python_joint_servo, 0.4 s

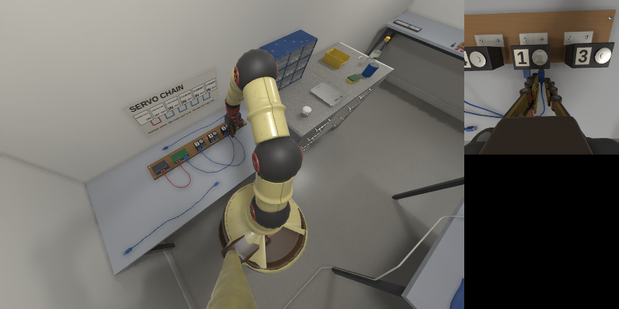R joints 21 22 37 88 0 33 -25, 554 -194 867, 0 0 -100, 8 -100 0, 14. Torso joints 255. Base. Camera 33 153 1728, 39 -26 -88, -55 -84 0
arm.servo_j([0.358, 0.382, 0.648, 1.541, 0.003, 0.569, -0.438])
arm.gripper.move(0.014)
torso.move(0.255)
base.move(0.000, 0.000, 0.000)

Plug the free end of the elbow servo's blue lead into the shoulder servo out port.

arm.servo_j([0.346, 0.409, 0.632, 1.505, 0.004, 0.593, -0.428])
arm.gripper.move(0.000)
